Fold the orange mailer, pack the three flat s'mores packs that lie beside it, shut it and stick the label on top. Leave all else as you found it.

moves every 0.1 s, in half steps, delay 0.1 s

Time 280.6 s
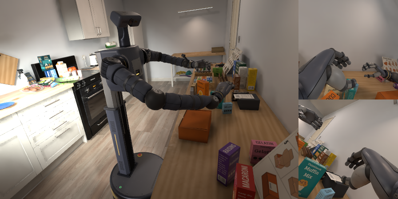C522 R615593485558553562536415539031t514524624i521570626m504570625r487570622l472572609e504568415 L599571548500537407414547519044t515483624i521424625m504424625r488423621l473421609e521554649

B538502552
L496498500500500500500 B529501539
B517501523
R495496496 L495498497
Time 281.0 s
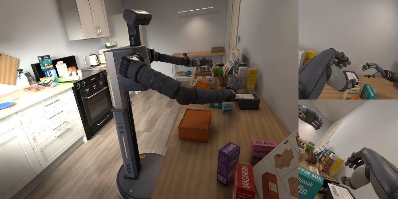C522 R633594503549553569531415544031t514524624i521570626m504570625r487570622l472572609e538568420 L609571564513537408412547506044t515483624i521424625m504424625r488423621l473421609e516554653

R492494494 L494496495
hold
hold
L504502502
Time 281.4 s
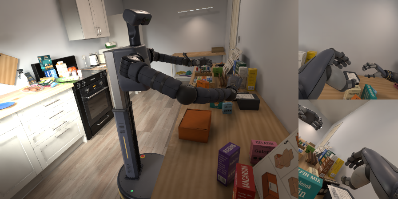C522 R633593504548553570530415544031t514524624i521570626m504570625r487570622l472572609e540568421 L608570565515537408412547505044t515483624i521424625m504424625r488423621l473421609e516555654

hold
hold
hold
hold
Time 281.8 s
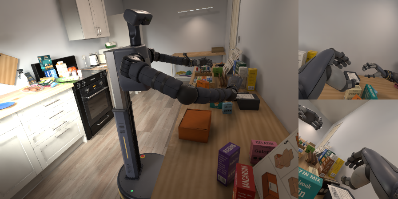C522 R634593505548553570530415544031t514524624i521570626m504570625r487570622l472572609e540568421 L609571565515537408412547505044t515483624i521424625m504424625r488423621l473421609e516555654

hold
R504530511
R505558522
R508568526
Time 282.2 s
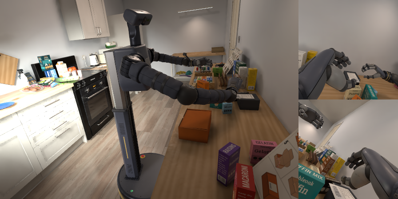C522 R634595505548553570530415544031t514524624i521570626m504570625r487570622l472572609e541569422 L609571565515537408412547505044t515483624i521424625m504424625r488423621l473421609e516555654

R510562522502500501500
R509558515
R509550509500500500500i500499500r500498500l500498500
R518534499t501505499i500496499m500499500
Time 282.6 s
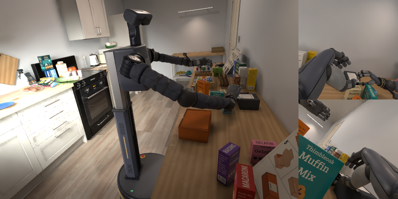C522 R636610510547553570530415544031t514524624i521570626m504570625r487570622l472572609e543577432 L609571565515537408412547505044t515483624i521424625m504424625r488423621l473421609e516555654

R525520494t501503500i500496500m500497500r500497500l500497500
R528508491t500504500i500495500m500495500r500495500l500495500
R526504492m500495500r500496500
R515502496t500503500m500499500
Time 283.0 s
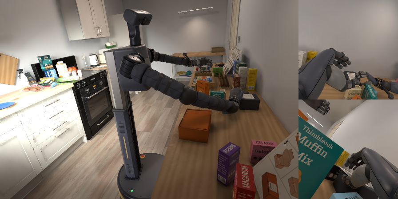C522 R641614509547553570530415544023t515528624i521565626m504566625r487566622l472568610e546578441 L609571565515537408412547505044t515483624i521424625m504424625r488423621l473421609e516555654

Rt501512497i500493498m500497499
Rt500501500i500498500m500499500
Rt501506499i500496499m500497500
Rt500495502i500504501m500500501
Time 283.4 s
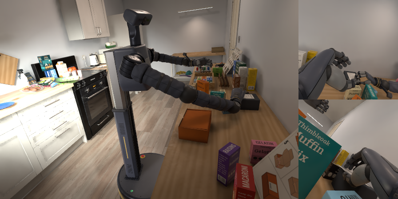C522 R643615509547553570530415544013t515534623i521560625m504564625r487564622l473566609e547578445 L609571565515537408412547505044t515483624i521424625m504424625r488423621l473421609e516555654

hold
R501498498t500497501i500501501m500499500r500497500l500497500
R503498497t500503499i500497499
R503498497t500503500i500499500
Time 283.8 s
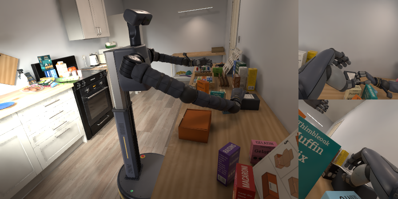C522 R643614509548553570530415544017t515531624i521563626m504563625r487563622l473565609e547578444 L609571565515537408412547505044t515483624i521424625m504424625r488423621l473421609e516555654

Rt500505499i500499499
R500498500m500499500
Rt500501500i500499500r500495500l500495500
Rt500501500i500499500
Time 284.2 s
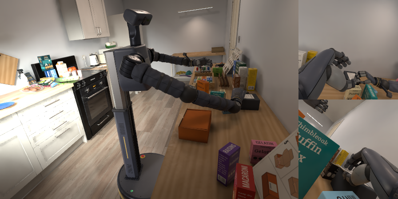C522 R643614509547553570530415544011t515536624i521561625m504562625r488561622l473563609e547577445 L609571565515537408412547505044t515483624i521424625m504424625r488423621l473421609e516555654

Rt499502501i500498501m500495500r500495500l500494500
Ri500497501r500495500l500494500
Rt500503500i500496500m500495500r500495500l500494500
Rt500504500i500494500m500495500r500495500
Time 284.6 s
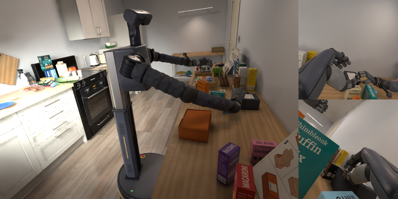C522 R643614508548553570530415544006t515537624i521559626m504557625r487554622l472556610e547577445 L609571565515537408412547505044t515483624i521424625m504424625r488423621l473421609e516555654

Rt500505500i500494500m500495500
Rt500499500i500499500m500495500r500499500
Rt500504498i500498498m500500499r500499500
Rl500499500
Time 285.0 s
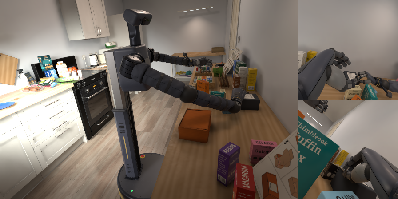C522 R643614508548553570530415544001t515538625i521555626m504553626r487551622l473553610e547577445 L609571565515537408412547505044t515483624i521424625m504424625r488423621l473421609e516555654

Rt501508498i500496499m500500499r500497500l500497500
hold
Rt500506499m500498500
hold
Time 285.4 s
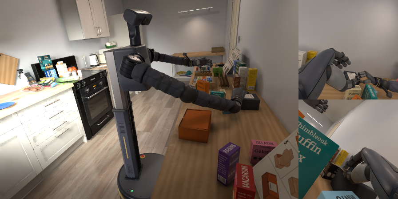C522 R643614508548553570530415544000t515539624i521555626m504553625r487549622l473550610e547577445 L609571565515537408412547505044t515483624i521424625m504424625r488423621l473421609e516555654

Rr500498499
hold
R499498502
R497484503
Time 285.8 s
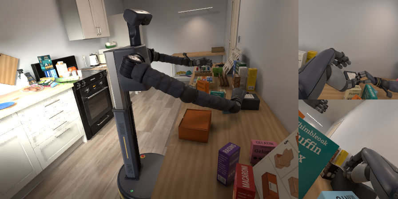C522 R643614508548553570530415544000t515539625i521555626m504552625r487549622l473550610e547577445 L609571565515537408412547505044t515483624i521424625m504424625r488423621l473421609e516555654

R495470502
R492460503503500499500
R491454500503500497500t501504499
R491446500510500493500
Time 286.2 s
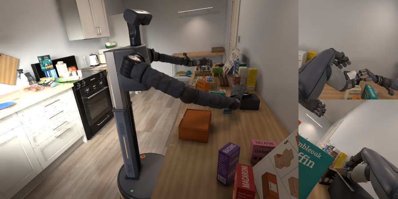C522 R642608509548552571529415543000t515541624i521554626m504552625r487548622l473550610e546576439 L609571565515537408412547505044t515483624i521424625m504424625r488423621l473421609e516555654

R491438500513500491500
R491434500516500490500
R491432500518500489500
R491440500517500488500
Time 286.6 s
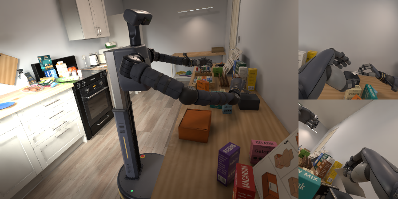C522 R640593509551541575523409534000t515541624i521554626m504552625r487547622l473550610e544575433 L609571565515537408412547505044t515483624i521424625m504424625r488423621l473421609e516555654

R493450501513500491500e498496490
R496470500509500495500
hold
hold
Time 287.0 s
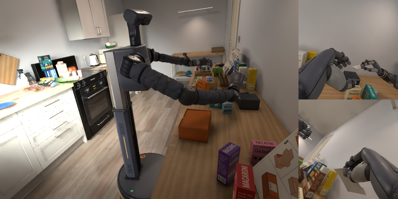C522 R639585510553532578518405527000t515541624i521554626m504552625r487547622l473550610e543574431 L609571565515537408412547505044t515483624i521424625m504424625r488423621l473421609e516555654

hold
B500500496
B500500485
B500500469
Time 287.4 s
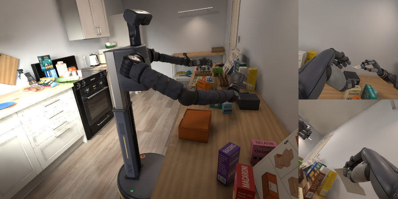C522 R639585509554532578519405526000t515541624i521554626m504552625r487547622l473550610e543575431 L609571564514537408412547506044t515483624i521424625m504424625r488423621l473421609e516555654

R500500496 L500500496 B500500454
R499500493 B500500442
R499500493 L501498494 B500500434
B500500430
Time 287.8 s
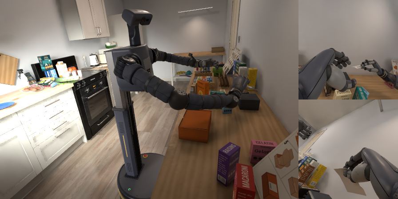C522 R635585484565532569522405523000t515541624i521554626m504552625r487547622l473550610e531574422 L614571543500537407414547518044t515483624i521424625m504424625r488423621l473421609e532555647

B501500430
B501500434
B501500441
B501500452
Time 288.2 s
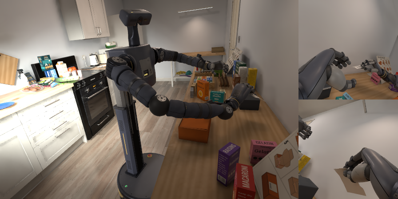C522 R625585454576532556526405519000t515541624i521554626m504552625r487547622l473550610e509574412 L615571516484537409419547534044t515483624i521424625m504424625r488423621l473421609e557555631

B501500466
R500500504t502504498 L500500504 B501500482
R502500505
R504500506 L500500504
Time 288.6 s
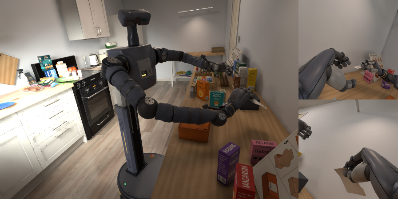C522 R617585437582532548528405516000t515541624i521554626m504552625r487547622l473550610e496574408 L613571500474537411423547543044t515483624i521424625m504424625r488423621l473421609e568555621

hold
hold
hold
R453506502504496500500
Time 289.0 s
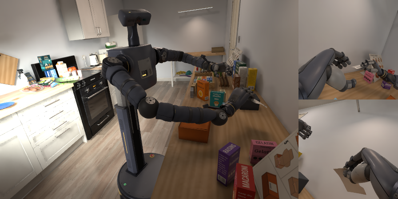C522 R617585438582532548528405516000t515541624i521554626m504552625r487547621l473550610e497575408 L614571501474537411423547542044t515483624i521424625m504424625r488423621l473421609e568555621

R408510508507490499500
R388512508507488499500
R388512508510488498500
R388514508510486498500
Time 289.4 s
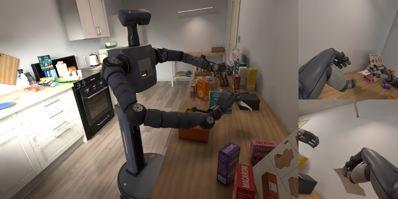C522 R602586439579530553527405514000t516541624i521554626m504552625r487547621l473550610e483578402 L614571501474537411423547542044t515483624i521424625m504424625r488423621l473421609e568555621

R390514509509486500500
R392512510509486500500
R389512511509486500500e419490480
R388514508508486502500
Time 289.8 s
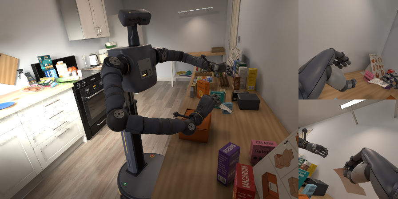C522 R575589442573525563525404509000t516541624i521554626m504552625r487547621l473550610e464580396 L614571501474537411423547542044t515483624i521424625m504424625r488423621l473421609e568555621

R391516507507486503500
R397518510507486508500
R408516508508488512500
R443510505504492511500
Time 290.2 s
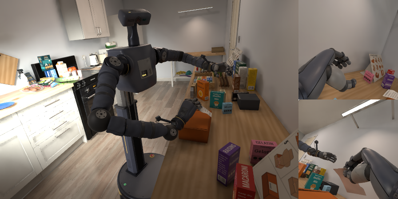C522 R552593444566525571529404507000t516541624i521554626m504552625r487547621l473550610e447576393 L613571501474537411423547542044t515483624i521424625m504424625r488423621l473421609e568555621

R479504502
hold
Rt500504499m500498499
hold
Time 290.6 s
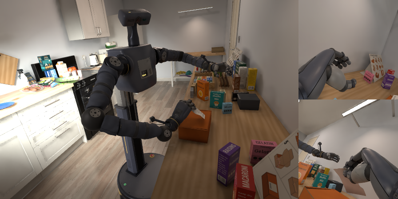C522 R547594444564526572532405506000t516541624i521554626m504552625r487547621l473550610e441574392 L613571501474537411423547542044t515483624i521424625m504424625r488423621l473421609e568555621

hold
R506516505504498502500
R515534511507498503500
R513542510509500509500
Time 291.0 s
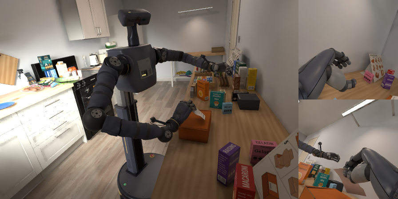C522 R548596445563525574532405505000t515541624i521554626m504552625r487547621l473550610e443574393 L613570501474537411423547542044t515483624i521424625m504424625r488423621l473421609e568555621

R505538504508502512500
R497534501505502518500
R496530500504500524500
R496526500502500529500
